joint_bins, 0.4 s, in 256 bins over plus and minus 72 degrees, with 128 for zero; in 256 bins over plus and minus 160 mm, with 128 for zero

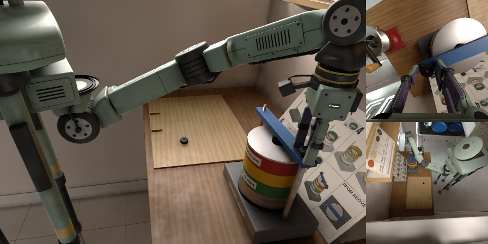R joints 18 114 75 59 76 115 140, 594 -453 282, 0 0 -100, 70 72 0, 39. Torso joints 579. Base. Camera 176 -667 593, 42 73 -54, 87 -50 1

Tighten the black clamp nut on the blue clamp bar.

127 131 134 128 122 124 39 83 128 128 128 128
